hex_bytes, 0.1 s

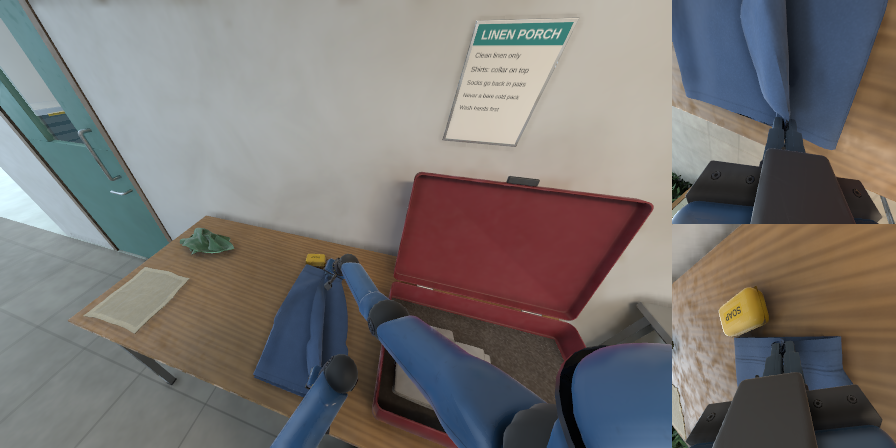R -32 805 672, -35 80 49, 86 48 -16, 7. L -57 800 222, -31 94 11, 90 33 -27, 7. Base. Head -12 38. Camera 836, 0 61 79, 100 0 0

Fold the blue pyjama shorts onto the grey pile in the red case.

8008018008127F980BEB07FE811806800800800F39800800800800800
